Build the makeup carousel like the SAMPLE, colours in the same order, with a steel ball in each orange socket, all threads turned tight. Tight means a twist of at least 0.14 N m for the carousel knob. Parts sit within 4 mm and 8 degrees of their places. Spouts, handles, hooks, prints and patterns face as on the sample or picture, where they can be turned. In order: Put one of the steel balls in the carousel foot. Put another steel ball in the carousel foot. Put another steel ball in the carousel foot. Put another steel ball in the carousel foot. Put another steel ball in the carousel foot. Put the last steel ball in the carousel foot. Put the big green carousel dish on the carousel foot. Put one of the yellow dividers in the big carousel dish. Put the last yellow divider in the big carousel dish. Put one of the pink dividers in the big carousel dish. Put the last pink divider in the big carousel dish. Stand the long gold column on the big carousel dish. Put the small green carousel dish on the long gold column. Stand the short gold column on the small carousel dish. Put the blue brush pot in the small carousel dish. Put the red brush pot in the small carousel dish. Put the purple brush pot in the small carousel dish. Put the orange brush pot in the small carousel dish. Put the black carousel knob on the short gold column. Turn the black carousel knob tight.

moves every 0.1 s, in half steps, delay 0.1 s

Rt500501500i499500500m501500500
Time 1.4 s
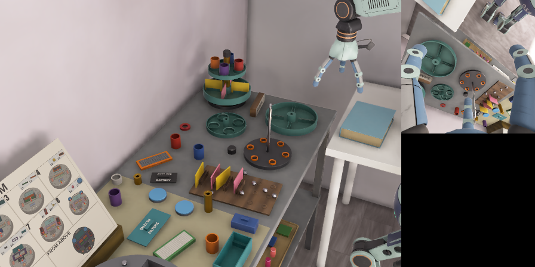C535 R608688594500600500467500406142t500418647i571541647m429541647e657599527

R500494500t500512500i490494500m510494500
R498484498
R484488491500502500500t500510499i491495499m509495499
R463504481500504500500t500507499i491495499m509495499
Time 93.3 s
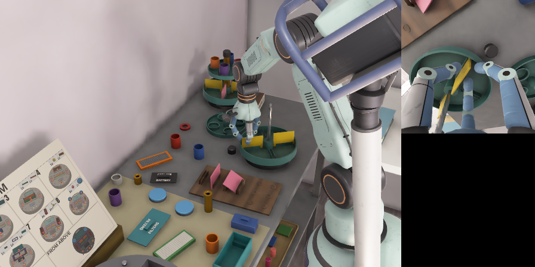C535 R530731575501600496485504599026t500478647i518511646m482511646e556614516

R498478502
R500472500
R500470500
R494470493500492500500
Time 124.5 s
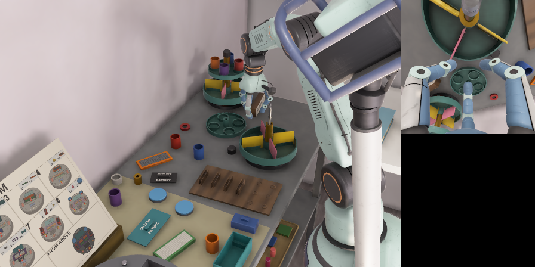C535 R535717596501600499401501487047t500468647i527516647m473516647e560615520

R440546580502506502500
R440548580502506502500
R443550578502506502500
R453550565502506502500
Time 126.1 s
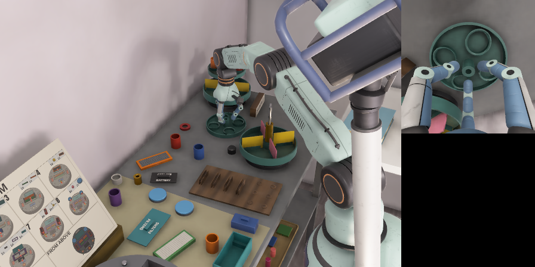C535 R514742623500600500400500496035t500475647i523513647m478513647e548652548

R500510500t500506500i495497500m505497500
R500504500t500506500i495497500m505497500
Rt500506500i495497500m505497500
Rt500502500i495497500m505497500
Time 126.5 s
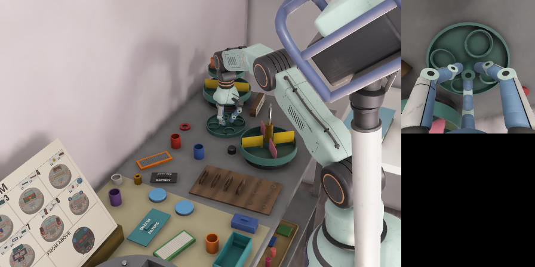C535 R514744623500600500400500496022t500482647i517510647m483510647e548653548

Rt500503499i498499499m502499499
Rt500506497i494497496m506496496
Rt500509495i490494494m510494494
Rt500510495i488493494m512493493
hold
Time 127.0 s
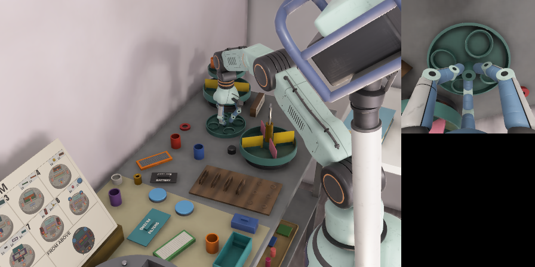C535 R514744623500600500400500496019t500484647i516509646m485509647e548653548

R500496500m511493494
R500484500
R500466500
R500438500502502500500
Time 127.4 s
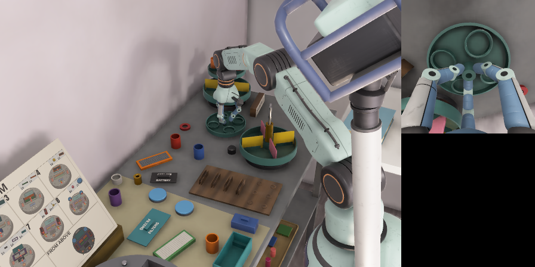C535 R514742623500600500400500496018t500484646i516509646m485509646e548652548

R502412498
R507398492500502500500
R511394485498504500500
R517396476
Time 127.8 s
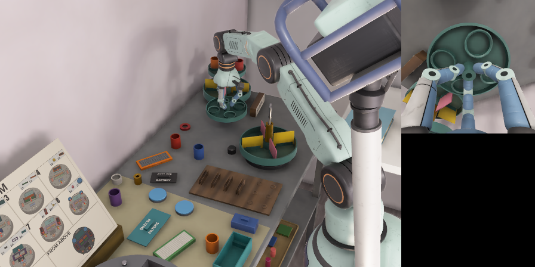C535 R515722622500600501400500498018t500484646i516509646m485509646e550644544

R526400468500502500500
R534406456500502500500
R539416445
R547428435498502500500
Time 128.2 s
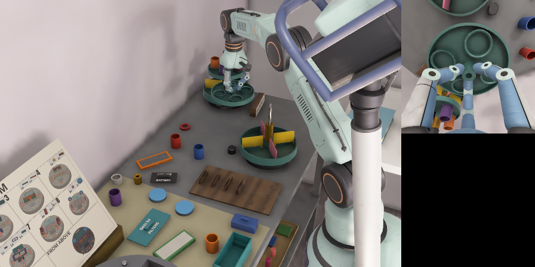C535 R521701614500600501400500500018t500484646i516509646m485509646e554631536

R556442427498504500500
R560454420500504498500
R562462417
R562468415498502498500
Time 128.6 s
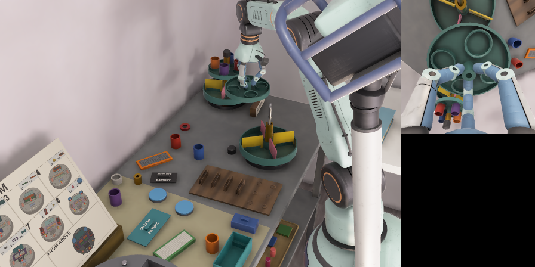C535 R534689598499600501400499502018t500484646i516509646m485509646e561614519

R562472417
R556486427500502498500
R546500437
R528510461498502500500
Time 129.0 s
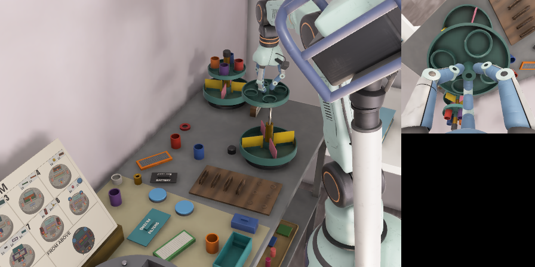C535 R547685581500600501400500503018t500484646i516509646m485509646e568604500

R513516483
R505514495
R500504500500500498500
R500500500
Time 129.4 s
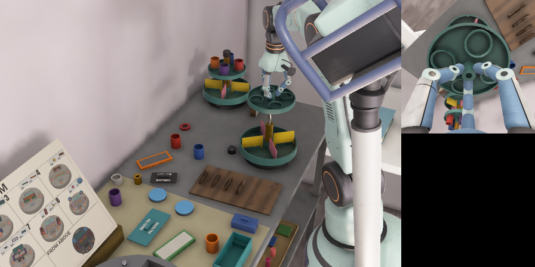C535 R550688577499600500400499504018t500484646i516509646m485509646e570602495

hold
hold
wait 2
R500502500
R500506500498500500500
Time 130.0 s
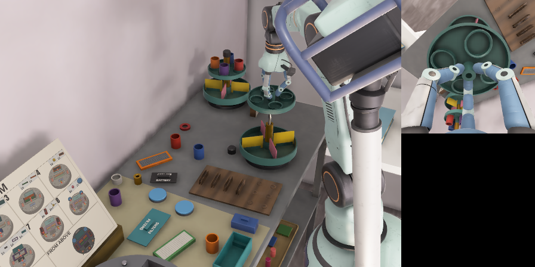C535 R550688577500600500400500504018t500484646i516509646m485509646e570602496

R500508500498502500500
R500508502
R500508500
R500508500
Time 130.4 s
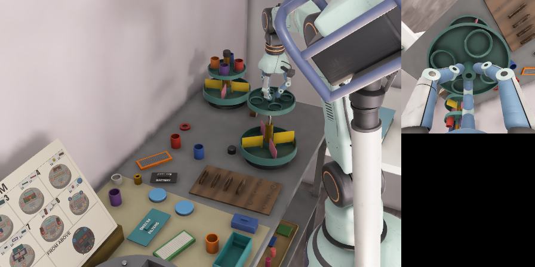C535 R550690577500600499400500505018t500484646i516509646m485509646e569603497

R498508500
R498510500
R500510500
R502508500
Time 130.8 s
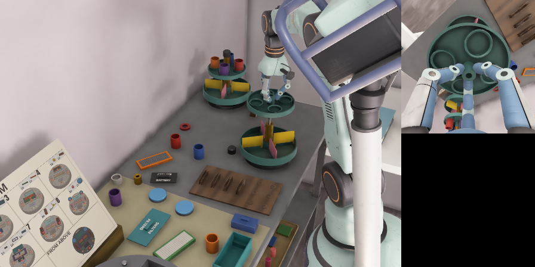C535 R550692577500600500400500505018t500484646i516509646m485509646e569603497

R500508500
R500508500
R500506500
R500504500
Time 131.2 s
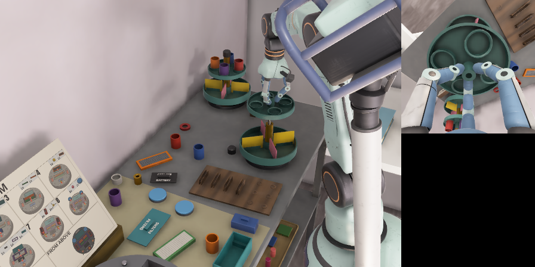C535 R550694577500600499400500505018t500484646i516509646m485509646e569603498

hold
hold
hold
R500504500
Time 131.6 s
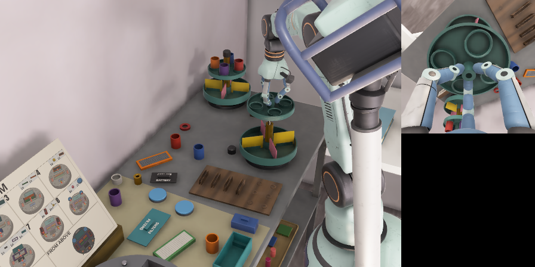C535 R550694577500600499400500505018t500484646i516509646m485509646e569603498

R500512500
R500524500
R500534500
R500542500
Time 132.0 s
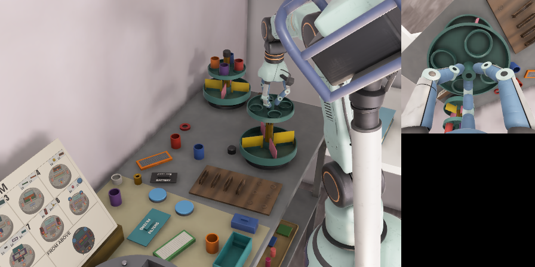C535 R550697577500600499400500505018t500484646i516509646m485509646e569604499

R500548500500500502500
R500542500
R500532500500500500500
R500520500
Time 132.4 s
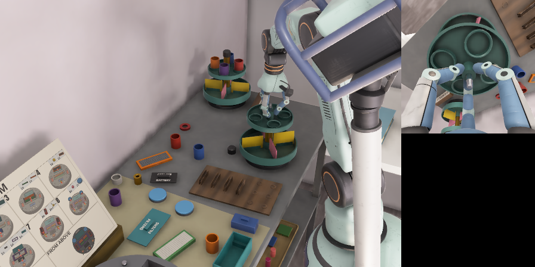C535 R550707577499600499400499505018t500484646i516509646m485509646e568605502

R500512500
Ri488494494m510492495
R500502500
hold
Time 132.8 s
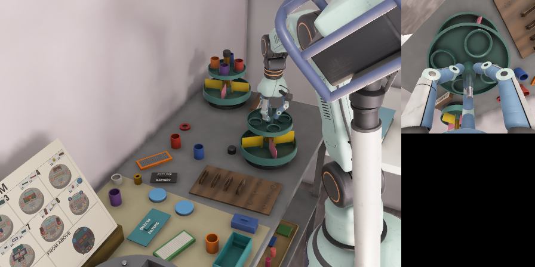C535 R550710577499600499400499505018t500484646i516509646m485509646e567605504

hold
hold
R500498500t500505498i493496497m506496497
Rt500501500i499500500m501500500
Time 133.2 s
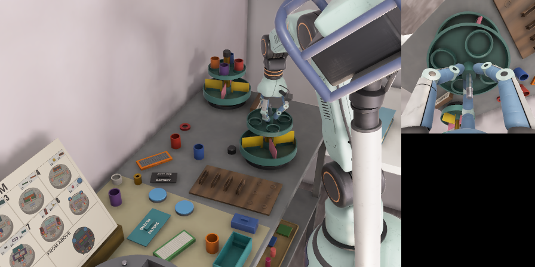C535 R550710577499600499400499505018t500484646i515509646m484508647e567606504

R500496500t500498500i502501500m498501500
R500492500t500496500i503502500m497502500
R500482500t500490499i508504499m492504499
R500470500500502500500t500485500i512507500m489507500
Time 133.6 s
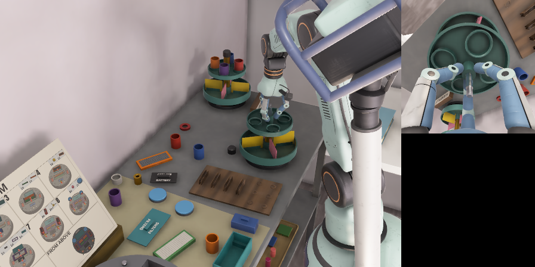C535 R550709577499600499400499505023t500482647i517511647m483510647e567605503

R493450497500506500500t500488500i509505500
R482432494498508500500
R463434490500510500500m498501500
R441448484500512500500
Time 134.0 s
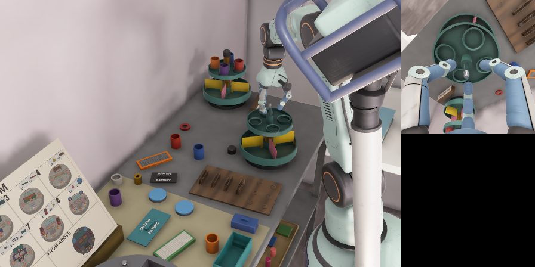C535 R548699577499600499400499509048t500468647i527516647m472516647e568604499

R422468478500514500500
R407488475500514500500
R400504474498514500500
R402516474498514500500
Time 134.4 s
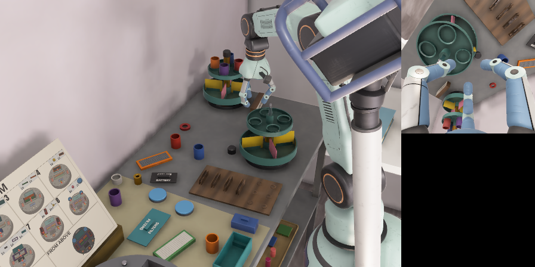C535 R532691572500600500402500519049t500467647i528516647m472516647e566603496

R404526473500514500500
R404530473500516502500
R404532473500516502500
R404530473500514502500
